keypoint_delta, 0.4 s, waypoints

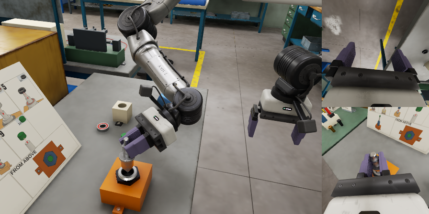R -57 372 414, -80 36 -48, -52 0 86, 19. L 293 351 458, 0 100 0, -97 0 23, 94. Camera 1319, 2 53 85, 100 -4 0

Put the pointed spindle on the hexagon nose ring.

R500535500490500517510500484 L500500500
